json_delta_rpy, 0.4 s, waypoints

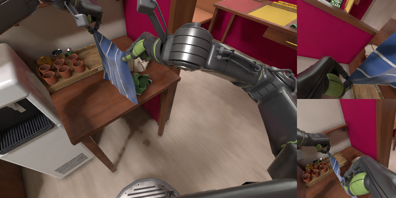R 461 6 281, 25 74 -62, 95 -31 1, 0, tips 16 40 124, 17 51 125, 6 45 63, -10 43 56, -22 42 51. L 651 123 280, 40 23 -89, -63 77 -8, 0, tips 17 -40 124, 17 -54 125, 7 -45 63, -10 -43 56, -22 -42 51. Base. Head -8 52. Camera 98 -10 534, 61 -9 -79, -14 -99 0

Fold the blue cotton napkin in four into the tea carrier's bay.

{"right": {"position": {"x": -4.0, "y": 5.8, "z": -19.8}, "rotation": {"roll": 0.5, "pitch": 0.0, "yaw": 0.0}, "thumb": {"thumb_x": 0.1, "thumb_y": 11.6, "thumb_z": -4.4}, "index": {"index_x": 1.5, "index_y": -11.3, "index_z": -4.5}, "middle": {"middle_x": -0.1, "middle_y": -0.3, "middle_z": 0.5}, "ring": {"ring_x": -0.5, "ring_y": -0.3, "ring_z": 0.2}, "little": {"little_x": 0.4, "little_y": 0.0, "little_z": 0.1}}, "left": {"position": {"x": 1.2, "y": 5.7, "z": -12.0}, "thumb": {"thumb_x": 0.1, "thumb_y": -12.1, "thumb_z": -4.3}, "index": {"index_x": 1.4, "index_y": 10.5, "index_z": -4.1}, "ring": {"ring_x": 0.1, "ring_y": 0.4, "ring_z": -0.1}, "little": {"little_x": 0.7, "little_y": 0.8, "little_z": 0.6}}, "base": {"forward": 0.1, "left": -0.1, "turn_left": 0.0}, "head": {"pan": -0.1, "tilt": -0.1}}
